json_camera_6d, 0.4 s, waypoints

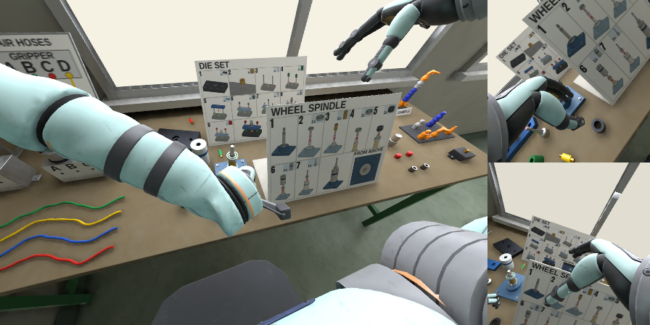R 189 -174 282, -51 56 66, -7 -79 62, 81, tips 13 -10 103, 18 89 104, 3 90 105. L 16 73 417, 12 58 81, -3 81 -58, 41, tips 13 -13 105, 20 -67 105, 5 -66 105. Base. Head -19 44. Camera 491, 5 -62 -79
{"right": {"position": [0.189, -0.174, 0.282], "rotation": [-0.857, -0.270, -0.438, -0.067, -0.785, 0.615], "gripper": 0.081, "thumb": [0.013, -0.010, 0.103], "index": [0.018, 0.089, 0.104], "middle": [0.003, 0.090, 0.105]}, "left": {"position": [0.016, 0.073, 0.417], "rotation": [0.992, -0.049, -0.113, -0.026, 0.813, -0.581], "gripper": 0.041, "thumb": [0.013, -0.013, 0.105], "index": [0.020, -0.067, 0.105], "middle": [0.005, -0.066, 0.105]}, "base": [0.000, 0.000, 0.000], "head": [-0.330, 0.764]}

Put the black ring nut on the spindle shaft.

{"right": {"position": [0.189, -0.174, 0.282], "rotation": [-0.858, -0.269, -0.438, -0.068, -0.786, 0.615], "gripper": 0.081, "thumb": [0.013, -0.010, 0.103], "index": [0.018, 0.089, 0.104], "middle": [0.003, 0.090, 0.105]}, "left": {"position": [0.018, 0.125, 0.464], "rotation": [0.980, 0.167, -0.107, -0.198, 0.768, -0.609], "gripper": 0.034, "thumb": [0.013, -0.020, 0.104], "index": [0.020, -0.063, 0.105], "middle": [0.005, -0.063, 0.105]}, "base": [0.000, 0.000, 0.000], "head": [-0.329, 0.764]}
